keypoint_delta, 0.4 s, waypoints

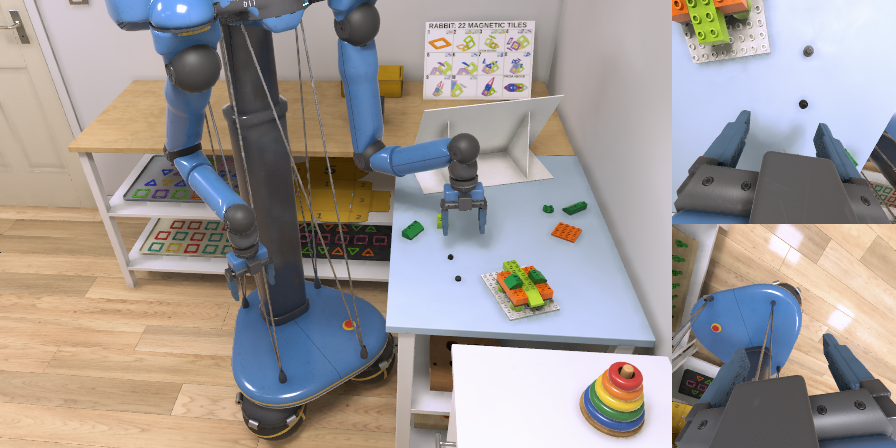R -270 1021 1090, 0 100 0, -83 0 -56, 94. L 285 906 1157, 6 99 -12, -99 7 8, 82. Base. Camera 1756, -3 60 80, 100 5 0

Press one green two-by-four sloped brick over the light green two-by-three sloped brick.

R500500500 L431517551504498474492505562 B500500500
